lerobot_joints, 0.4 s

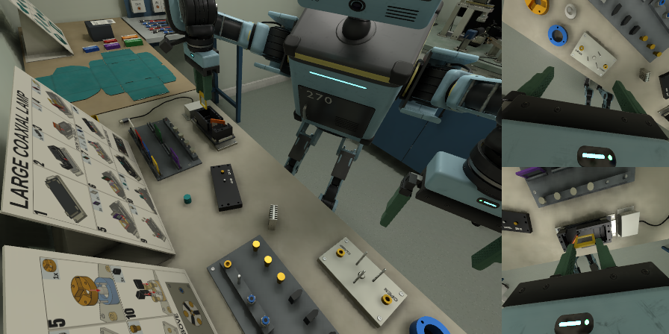R joints 149 65 -92 120 -70 103 -100, 416 -310 1001, 0 -1 -100, -39 -92 1, 38. L joints 144 32 -92 64 102 -107 33, 617 273 1049, 0 0 -100, 0 -100 0, 110. Torso joints 323. Base. Camera 912 133 1349, -63 -34 -70, -52 85 6
{"right_j1.pos": 148.9, "right_j2.pos": 65.0, "right_j3.pos": -92.1, "right_j4.pos": 119.7, "right_j5.pos": -69.9, "right_j6.pos": 103.5, "right_j7.pos": -100.2, "right_grip.pos": 34, "left_j1.pos": 144.2, "left_j2.pos": 32.4, "left_j3.pos": -92.1, "left_j4.pos": 63.5, "left_j5.pos": 102.1, "left_j6.pos": -106.6, "left_j7.pos": 32.6, "left_grip.pos": 100, "t1.pos": 323.0, "forward.pos": 0.0, "left.pos": 0.0, "turn_left.pos": 0.0}

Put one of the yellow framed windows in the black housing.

{"right_j1.pos": 147.2, "right_j2.pos": 60.8, "right_j3.pos": -92.5, "right_j4.pos": 128.4, "right_j5.pos": -68.7, "right_j6.pos": 97.5, "right_j7.pos": -88.2, "right_grip.pos": 0, "left_j1.pos": 144.2, "left_j2.pos": 32.4, "left_j3.pos": -92.1, "left_j4.pos": 63.6, "left_j5.pos": 102.1, "left_j6.pos": -106.5, "left_j7.pos": 32.6, "left_grip.pos": 100, "t1.pos": 323.1, "forward.pos": -0.1, "left.pos": 0.0, "turn_left.pos": 0.0}
